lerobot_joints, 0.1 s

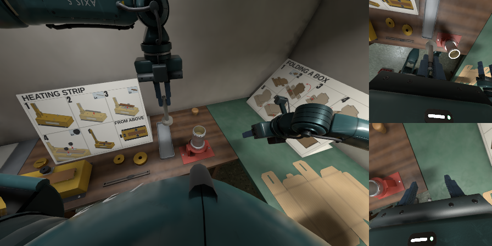R joints 78 70 -89 131 -122 67 54, 428 -237 134, 46 11 -88, 23 -97 0, 68. L joints 122 31 -107 102 -56 86 82, 402 101 289, -13 -3 -99, 29 -96 0, 13. Torso joints 427. Base. Head 6 48. Camera 108 8 524, 67 7 -74, 10 -99 0
{"right_j1.pos": 77.9, "right_j2.pos": 69.9, "right_j3.pos": -88.7, "right_j4.pos": 131.1, "right_j5.pos": -122.1, "right_j6.pos": 67.1, "right_j7.pos": 53.8, "right_grip.pos": 62, "left_j1.pos": 121.7, "left_j2.pos": 31.1, "left_j3.pos": -107.3, "left_j4.pos": 101.9, "left_j5.pos": -56.3, "left_j6.pos": 86.3, "left_j7.pos": 81.6, "left_grip.pos": 12, "t1.pos": 427.4, "forward.pos": 0.0, "left.pos": 0.0, "turn_left.pos": 0.0, "pan.pos": 6.0, "tilt.pos": 47.9}

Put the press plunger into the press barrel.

{"right_j1.pos": 77.9, "right_j2.pos": 69.9, "right_j3.pos": -88.7, "right_j4.pos": 131.1, "right_j5.pos": -122.1, "right_j6.pos": 67.0, "right_j7.pos": 53.7, "right_grip.pos": 62, "left_j1.pos": 118.9, "left_j2.pos": 23.0, "left_j3.pos": -105.3, "left_j4.pos": 97.4, "left_j5.pos": -56.6, "left_j6.pos": 85.3, "left_j7.pos": 79.0, "left_grip.pos": 0, "t1.pos": 427.4, "forward.pos": 0.0, "left.pos": 0.0, "turn_left.pos": 0.0, "pan.pos": 6.0, "tilt.pos": 47.9}
